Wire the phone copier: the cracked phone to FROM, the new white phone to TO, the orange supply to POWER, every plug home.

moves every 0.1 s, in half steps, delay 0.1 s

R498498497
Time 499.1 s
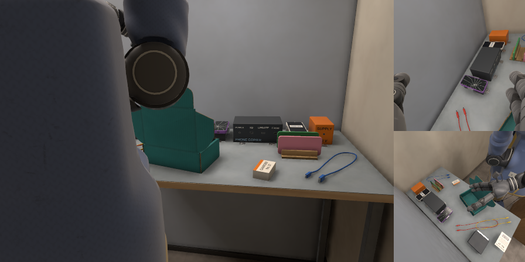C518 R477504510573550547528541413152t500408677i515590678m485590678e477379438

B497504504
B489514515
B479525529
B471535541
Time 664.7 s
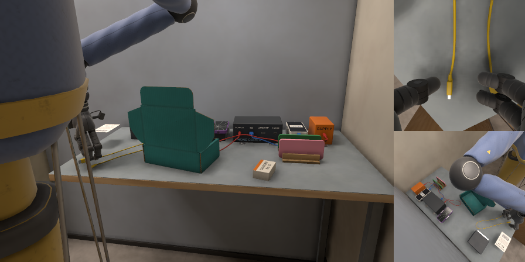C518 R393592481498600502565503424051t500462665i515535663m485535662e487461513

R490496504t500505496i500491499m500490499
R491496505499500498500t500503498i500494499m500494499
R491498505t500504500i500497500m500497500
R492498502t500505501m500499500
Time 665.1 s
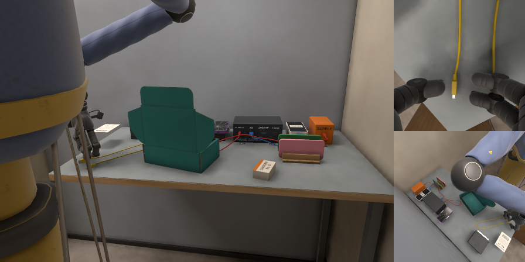C518 R392591483499600501565501424034t500469658i515526660m485526660e485461513

R494498501t500501500i500497499m500497499
R494496501499500498500t500502500i500499500m500499500
R496496500t500502499i500498499m500498499
R496498500t500502500i500501500m500501500
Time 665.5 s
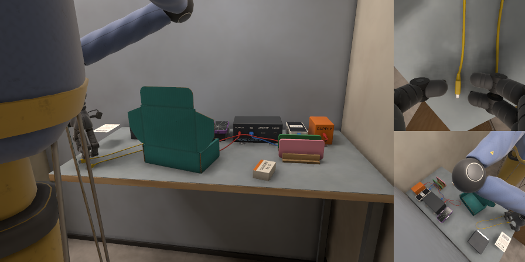C518 R390591483500600500565500424029t500473658i515524660m485524660e483461514

hold
R497498499
hold
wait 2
R502510499500494500500t500501500i500499500
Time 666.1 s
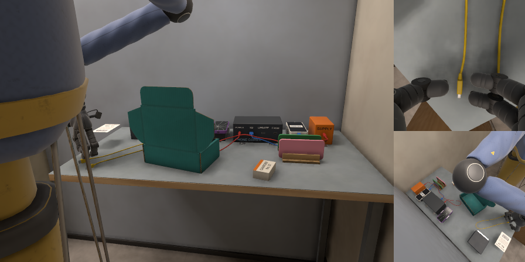C518 R390591484500600500565500424029t500474658i515525660m485525660e483461514

R507522500500488500500t500504498i500497499m500497499
R506524499500490500500t500502500i500499500m500499500
R502516499t500505498i500496499m500496499
R499512498500498500500t500498501i500501501m500501501
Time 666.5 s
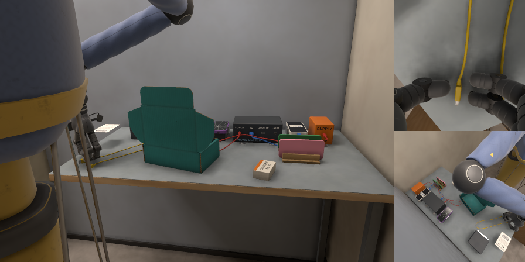C518 R391595484500600500569500428025t500476657i515523659m485523659e484463513

R499508498t500501500i500498500m500498500
Rt500498502i500501501m500501501
Rt500499501
hold
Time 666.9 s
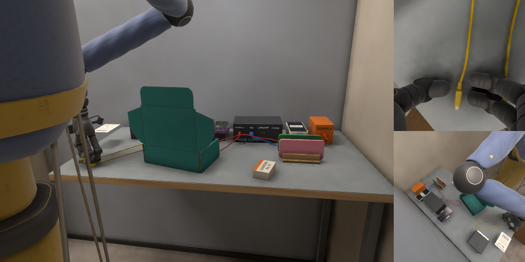C518 R391597484500600500570500428024t500476658i515522660m485523660e484464513

hold
R498488497
R498478497
R499474498
R499476498
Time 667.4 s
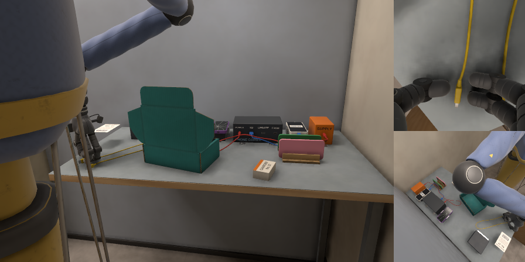C518 R391595484500600500570500428025t500476659i515523660m485523660e484463513

R499482498
hold
hold
hold
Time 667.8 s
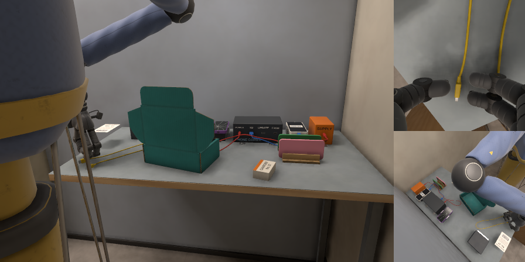C518 R391592484500600500570500428025t500475659i515523660m485523660e484461514

hold
R496498500495508496500t500504500i500496500m500496500
R494496501492516491500t500502499i500498499m500498499
R493496504490518487500t500507497i500494498m500494498e469492510
R493496504490518487500t500500499i500499500m500499500
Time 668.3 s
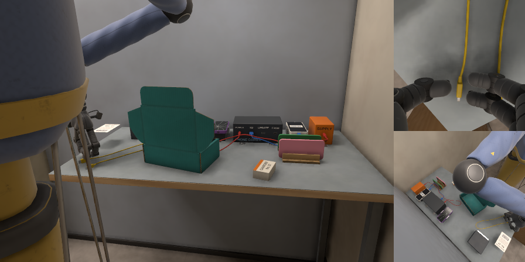C518 R391592484503600497565496424020t500478658i515520660m485521660e482461514

R492496502490516487500t500505498i500495498m500495498
R493498504491516489500t500500502i500500501m500499501
R497502502494510494500t500502500i500497500m500497500
R499508498t500507497i500494498m500494498
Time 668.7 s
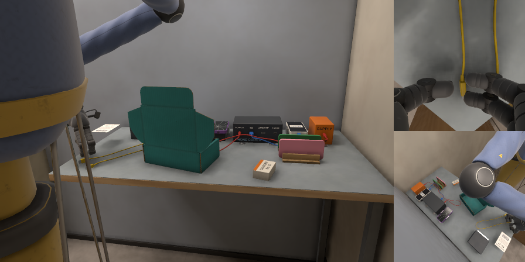C518 R389592486511599488553484417013t500481657i515517659m485517659e475461516

R499510498t500500501i500501501m500501501
R499508498t500498502
R501502495i500504502
R505498490
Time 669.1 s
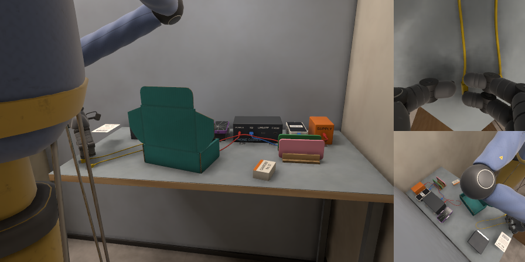C518 R390594486511599487553483417012t500482658i515517660m485515659e474462516

R507498489
R507498489m500503502
R505502490
R505506492m500503502
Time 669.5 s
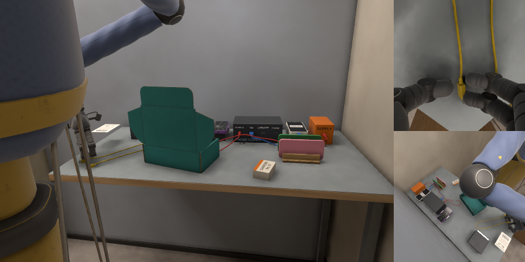C518 R391594484511599487553483417014t500481659i515518660m485517659e476462515

R501508495
R498506497
R499502498m500499500
Rm500498500
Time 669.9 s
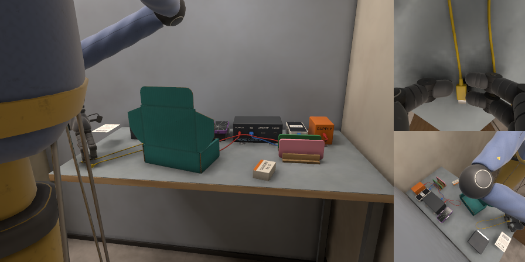C518 R392596483511599487553483417016t500481659i515518660m485520661e476464515

hold
Rm500498500
Rt500504500i500496500m500499499
Rt500505500i500495500m500499499
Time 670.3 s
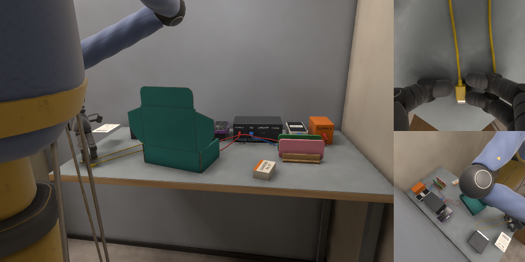C518 R392596483511599487553483417015t500481659i515518660m485519661e476464515

Ri500495500
Rt500504500i500495500
Rt500499500i500495500
R498498497i500495500
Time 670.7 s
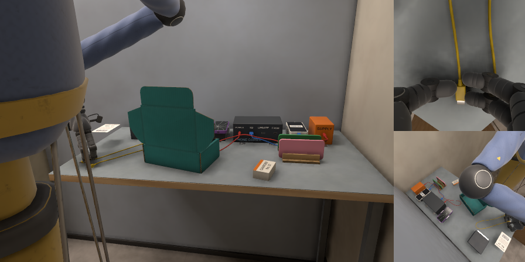C518 R392596483511599487553483417007t500486659i515512660m485519660e476464515

Rt500500499i500500499
Rt500503499i500499499m500498499
Rt500502499i500500499
hold
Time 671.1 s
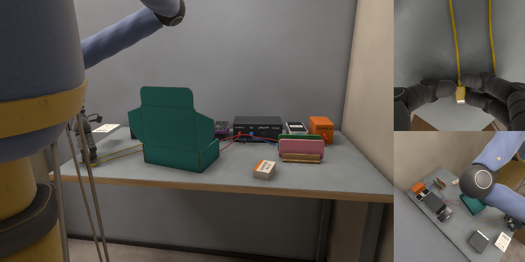C518 R392596483511599487553483417006t500486658i515510660m485518660e476464515

Rt500501500
hold
hold
R501500497505500504500m500498500
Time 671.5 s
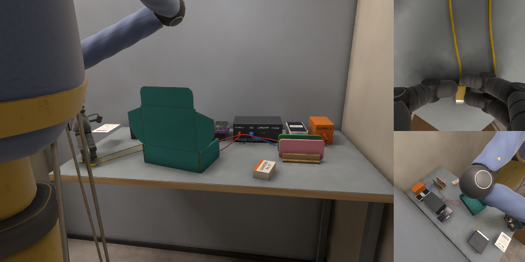C518 R392596483511599487553483417005t500486658i515510659m485518660e476464515

R501502497512500509500t500501499i500499500
R501502495516500514500
R500502496517500516500t500502499
R500504496515500512500m500497499
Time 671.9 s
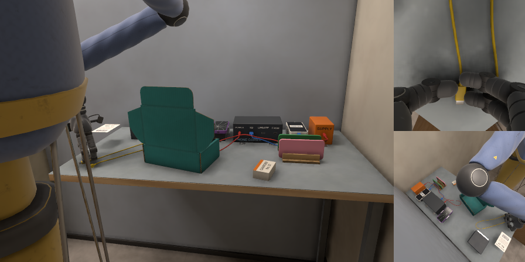C518 R392596483504600496554494416004t500486658i515509659m485518660e483465513

R500506496512500509500
hold
hold
R499506498501502502500
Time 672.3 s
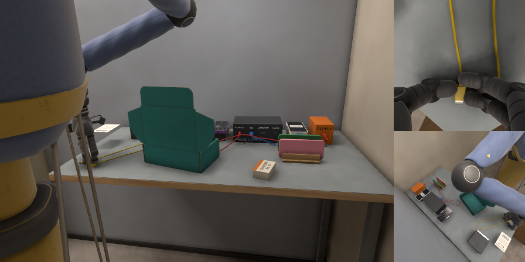C518 R392596483498600502554503416004t500486658i515508658m485517659e486465512

hold
hold
R497504499m500498500
R496504500t500501500i500500501m500499500
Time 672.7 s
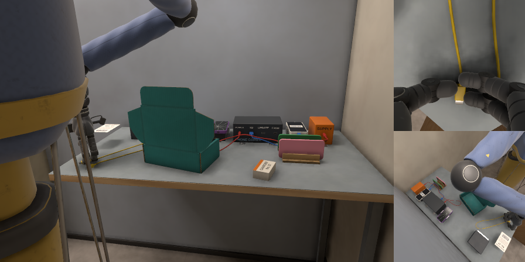C518 R392596483497600503554504416004t500486658i515508658m485517659e487466512

Rt500499500i500501500m500501500
Rt500497500i500503500m500502500
Rm500502500
hold
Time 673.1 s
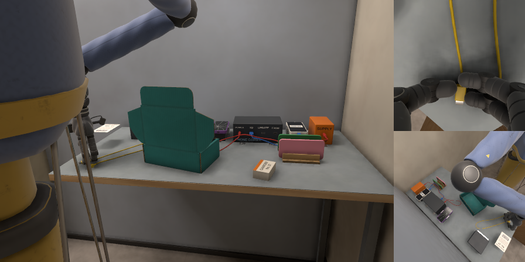C518 R392597483498600503554504416007t500484658i515508656m485519659e487466512

Rt500499500i500503502
Rt500504500i500501504m500501501
Rt500505500i500500504
Rt500505500i500499503
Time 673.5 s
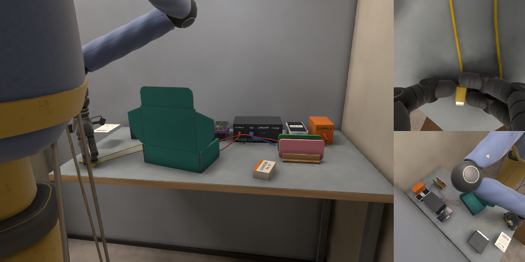C518 R392597483498600503554504416006t500486658i515508658m485520660e487466512

Rt500501499i500502502m500499500
Rt500502498i500501501m500497499
Ri500501501m500496499
hold
